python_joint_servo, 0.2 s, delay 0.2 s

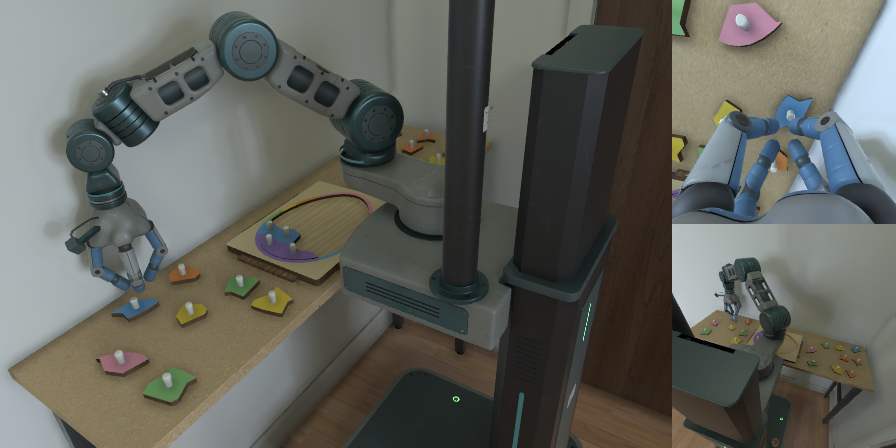R joints 8 -67 44 75 0 61 86, 469 381 871, -1 -1 -100, 89 -46 0, 24, tips 0 -22 157, 21 0 157, 0 21 157, -21 0 157. Torso joints 567. Base. Camera -339 800 1454, 53 -67 -52, -81 -58 -8
arm.servo_j([0.146, -1.174, 0.773, 1.308, 0.001, 1.072, 1.509])
arm.gripper.move(0.024)
arm.move_thumb(0.000, -0.022, 0.157)
arm.move_index(0.021, 0.000, 0.157)
arm.move_middle(0.000, 0.021, 0.157)
arm.move_ring(-0.021, 0.000, 0.157)
torso.move(0.567)
base.move(0.000, 0.000, 0.000)

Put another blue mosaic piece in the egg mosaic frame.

arm.servo_j([0.104, -1.133, 0.824, 1.269, 0.004, 1.051, 1.568])
arm.move_thumb(0.000, -0.021, 0.157)
